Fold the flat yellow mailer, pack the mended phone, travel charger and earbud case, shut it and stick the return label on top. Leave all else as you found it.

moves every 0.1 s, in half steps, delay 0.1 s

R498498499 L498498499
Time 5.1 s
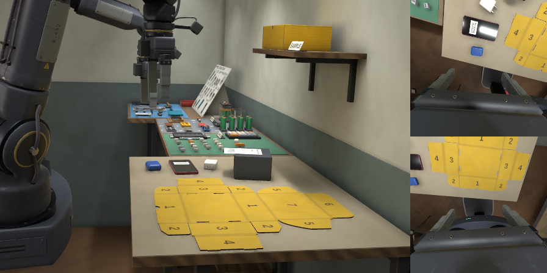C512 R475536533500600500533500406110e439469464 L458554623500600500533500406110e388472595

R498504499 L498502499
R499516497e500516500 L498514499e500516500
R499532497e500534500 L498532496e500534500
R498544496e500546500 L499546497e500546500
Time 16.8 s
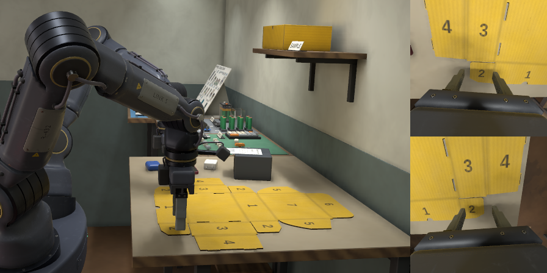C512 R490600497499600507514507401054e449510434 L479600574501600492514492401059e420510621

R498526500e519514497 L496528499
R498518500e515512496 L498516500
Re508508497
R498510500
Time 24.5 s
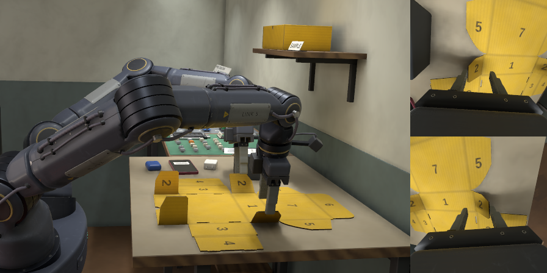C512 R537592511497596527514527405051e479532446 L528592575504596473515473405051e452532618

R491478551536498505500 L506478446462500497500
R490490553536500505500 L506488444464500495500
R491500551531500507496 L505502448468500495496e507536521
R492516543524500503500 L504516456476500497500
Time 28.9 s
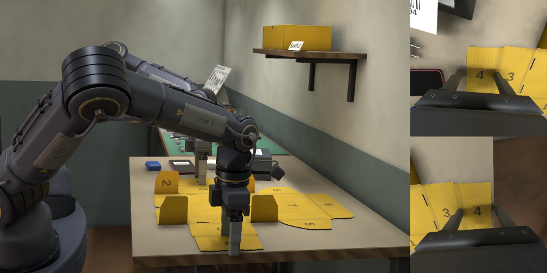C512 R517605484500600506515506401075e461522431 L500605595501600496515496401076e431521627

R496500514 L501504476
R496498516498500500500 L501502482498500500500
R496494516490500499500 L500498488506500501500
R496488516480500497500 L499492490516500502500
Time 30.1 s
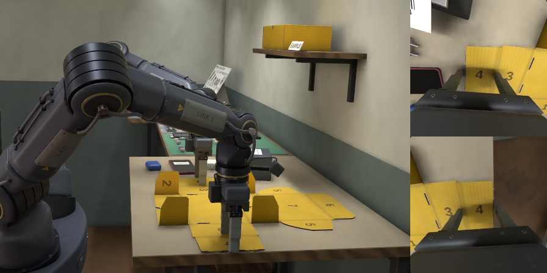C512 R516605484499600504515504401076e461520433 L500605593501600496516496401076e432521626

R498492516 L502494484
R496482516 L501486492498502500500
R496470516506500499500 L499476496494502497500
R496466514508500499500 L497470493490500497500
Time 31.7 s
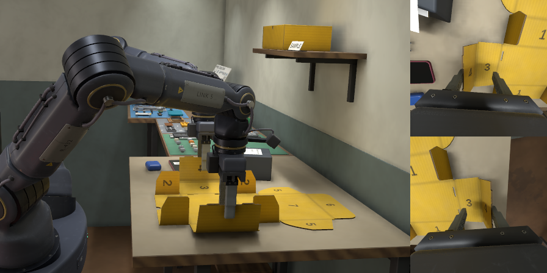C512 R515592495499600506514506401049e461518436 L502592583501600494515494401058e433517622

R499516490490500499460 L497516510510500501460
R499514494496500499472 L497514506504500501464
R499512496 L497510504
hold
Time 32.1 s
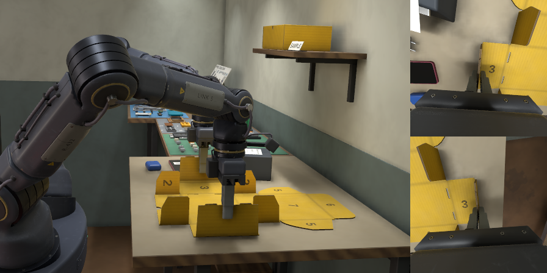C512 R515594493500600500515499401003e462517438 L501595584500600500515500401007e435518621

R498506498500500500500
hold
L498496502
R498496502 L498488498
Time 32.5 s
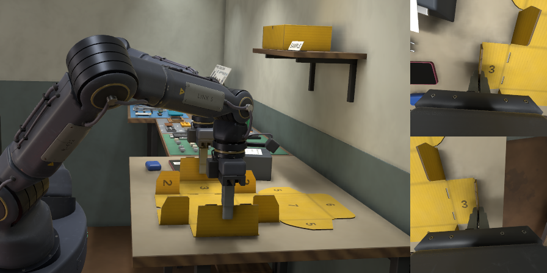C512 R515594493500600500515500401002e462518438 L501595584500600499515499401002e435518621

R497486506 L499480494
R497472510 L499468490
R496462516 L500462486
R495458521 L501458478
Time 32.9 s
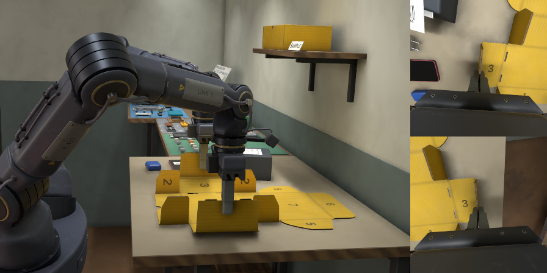C512 R515591494500600499515499401002e462517439 L502591584500600500515500401002e434517620

R494456527 L502458472
R493460533 L503460466
R492464539 L504466460e514500488
R492470541 L504472458e518504488
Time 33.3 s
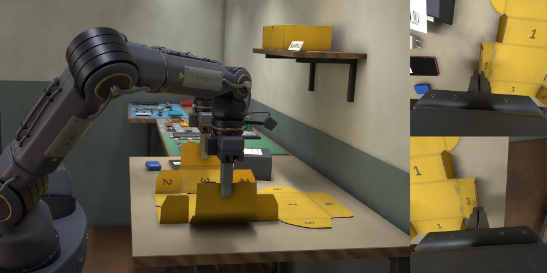C512 R514584499500600499515499401002e461515442 L502584579500600500515501401002e435515617

R492476543 L504478458
R492484543e517506519 L504484456
R493490537e518508517 L504490460
R495494523 L502494474
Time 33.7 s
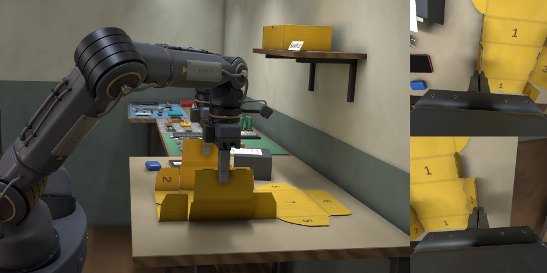C512 R513579508500600499515499401002e464514447 L504579570500600501515501401002e438515613

hold
R499500504
R500500502
R500500500502500500538 L498498502498500500538
R500496488 L496494512
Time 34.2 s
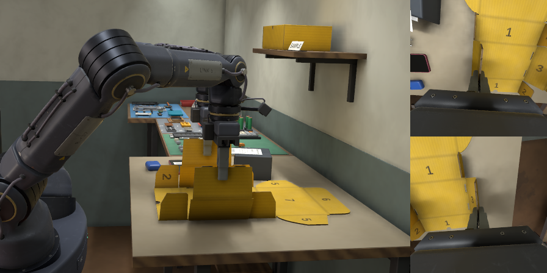C512 R513578510500600499515499401002e465515448 L504579568500600500515500401002e440515612

R501488476504502501540 L495488523498502498540
R504474460510502501540 L492474539492500497540
R505460450514500502540 L491462549484500498537
R505454454514500502540 L491454547484500498500
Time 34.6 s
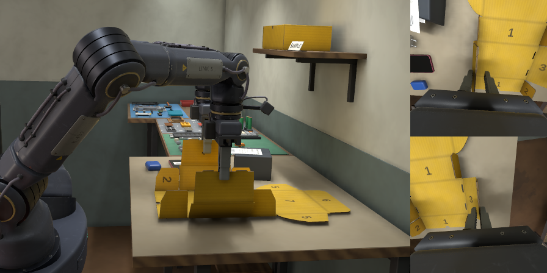C512 R513576505500600502515502401016e462514445 L503576572501600498515498401033e436514614

R501454464512498502540 L493454533488502498500
R488468482506484499534 L502466500493514495500
R474486496500470498500 L511480469495530493460
R467494505498464498500e493500491 L515490452497538492460e531516498
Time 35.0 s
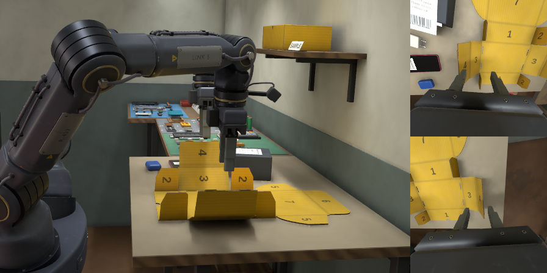C512 R513568498499599510519510402043e456512440 L503568578503599489511489401056e430512617

R465496507498464498500 L515494452497538492460
R465496507498462498500 L513500451497538490500
R465496507496462497500 L513506451495538489500
R467496505498462498500 L513510451495538489460
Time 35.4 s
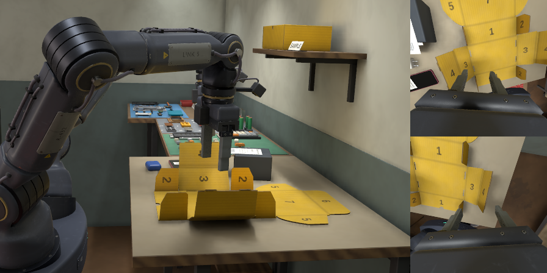C512 R507567499498600509544509411076e454511438 L506567569505599486484487402044e435515616

R467498507498462498500 L515514454495538489471
R467502507498464500500 L513518455497538490500
R466504511498462500500 L512522457497538490500
R470508510498462498500e503504494 L510522457497536492500e533528499
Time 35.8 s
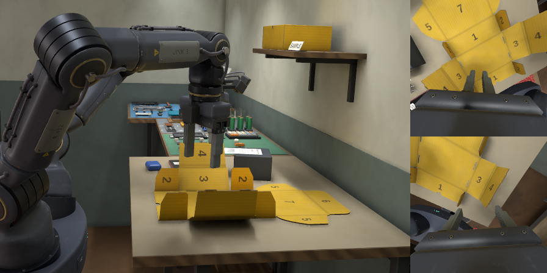C512 R500567501498600506567506426076e451510437 L509570559508598481456486411014e441518615

R470510512498462498500e505506495 L511522455495538491500
R472514512498464498500e507506495 L510524457495538491500
R474516514498464498500e508506497 L512524459495538489500
R476520513498462498500e512508498 L510526461497538490500
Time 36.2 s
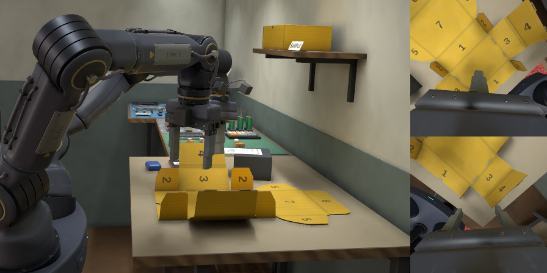C512 R494569503497600504584505446076e451511436 L512575550508597476433488427000e448524615

R478522513498462498500e514510500 L510530461497538490500
R480522513498462498500e516512500 L507532463495538489500
R482522514498462498500e518514501 L507536467495538489500
R482524514498464498500e520514501 L506538473497536492500
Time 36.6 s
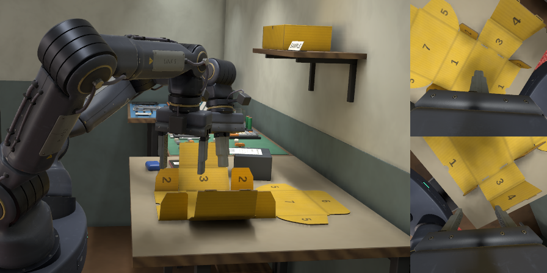C512 R490574506498600502596502471076e454512436 L514581542508596472415492448000e454530613

R484528510498464498500 L504542474497536492500
R487530508498462498500 L503544476495538489500
R491530505498464498500 L501546480495536489500
R493534503498470498500 L501558478497526493500
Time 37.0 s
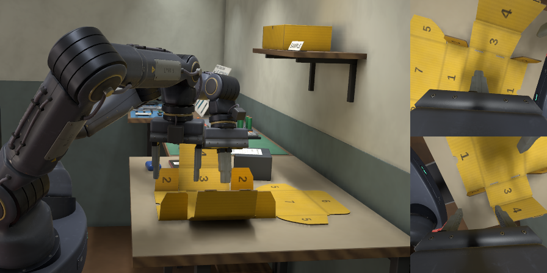C512 R487580508499600501600501497076e457515436 L516590536506594468404497472000e459537613

R498536502498476498500 L501562476498512498500
R498524500 L500542484500504498500
R498508500500496500500 L499516494
hold
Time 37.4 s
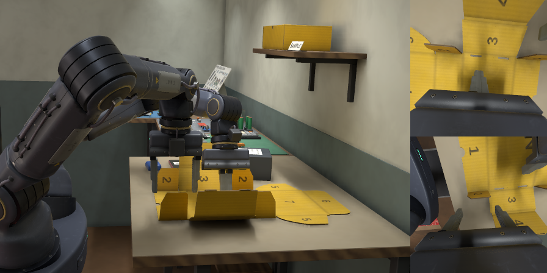C512 R487586509500600499599500515076e461518436 L516601532505594466401500485000e463543612

hold
R498498528 L498498528
R497504550500498500500e541514536 L497500550e481508536
R498532544e542522528 L496510544
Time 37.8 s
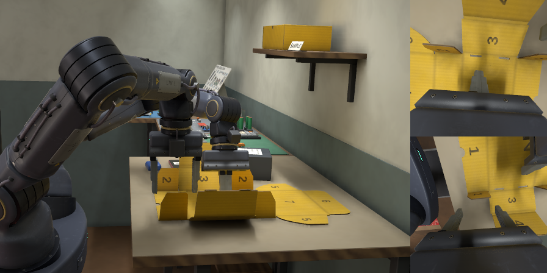C512 R487586510500600500599500514076e462518437 L516601533505594466401500485000e462542613

R498558516e533526511 L496520516
R498556500 L498522500
R502532498 L498518500
R514510500 L498516500
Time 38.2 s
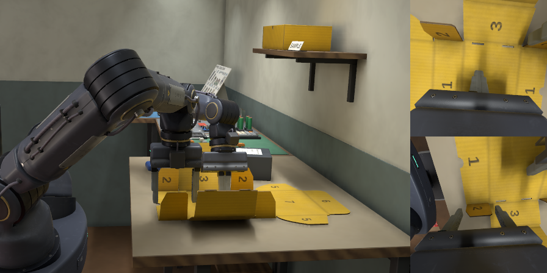C512 R487595516500600499599500516076e469523441 L516604539506594466401500485000e460544617

R524496503
R526486504
R524478503
R528474504
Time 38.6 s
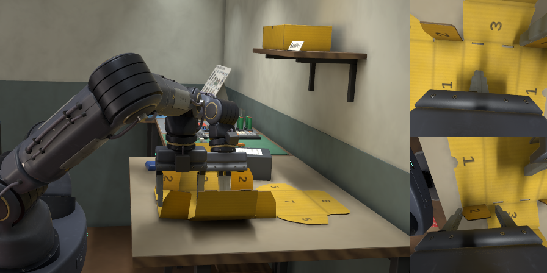C512 R489596516500600499599500516077e471524442 L516604539506594466401501485000e460544617

R532472505
R538474503
R544478506
R548484507
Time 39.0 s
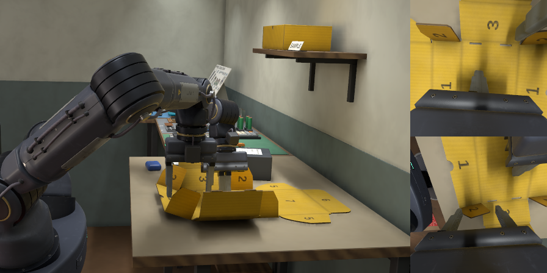C512 R495590517499600499599501516077e471524444 L516604539507594466401501485000e460544617

R551492507e518516513
R552500505e521520511
R550510505
R542518504
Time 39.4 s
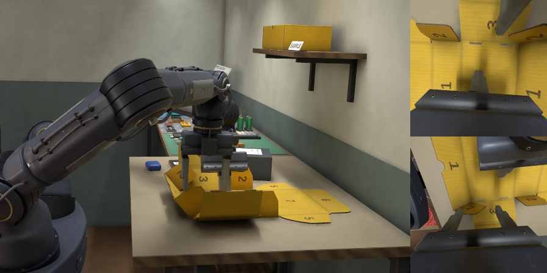C512 R504587519498600499599502516077e475526447 L516604539507594466401501485000e460544617

R532526503
R524530501
R520534499 L494512497500500502540
R510532497 L492494499500500502540
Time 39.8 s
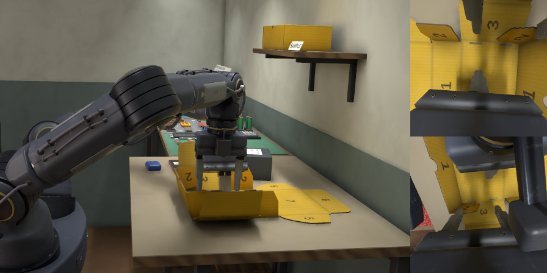C512 R511588520498600499599502516075e478529450 L516604539506594466401501485000e460544617

L486468498500500502540
L480434497498500502540
L470412496496500499540e477464505
L454416495496500499535
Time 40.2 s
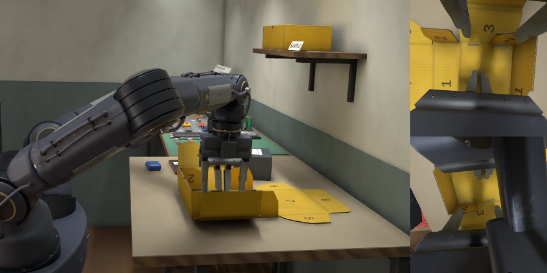C512 R514589520498600500599502515074e479530451 L514598539505593465401500484015e458541618

L434430493496500499500
L419448488496500499500
L415468486496500499500e456470522
L433512486e474494523
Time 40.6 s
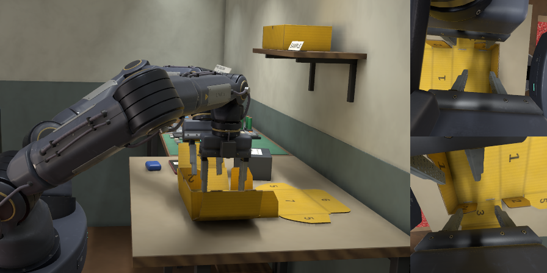C512 R513589520498600500599502515074e479530450 L502583538507592462401501484050e450532621

L457552492496500501500
L479566495
L493556495498500500460
L499546494498500500460
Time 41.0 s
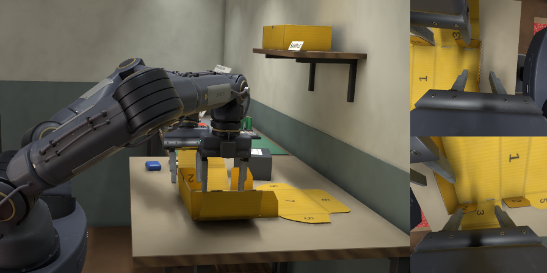C512 R513589520498600500599502515074e479530450 L492590536506591460401500484050e446533625

L499544494500502500460
L498528498500500500460
L498508498500500500467
hold
